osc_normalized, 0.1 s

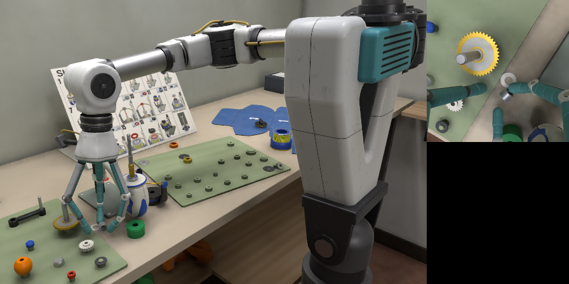R 412 235 20, -7 14 -99, -6 -99 -13, 35, tips 0 -24 199, 21 12 200, -20 12 200. Camera -204 550 486, 63 -67 -39, -73 -69 1

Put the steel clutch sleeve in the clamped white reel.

[-0.007, 0.000, 0.000, 0.000, 0.000, 0.000, 0.59, 0.000, 0.000, 0.000, 0.000, 0.000, 0.000, 0.000, 0.000, 0.000]
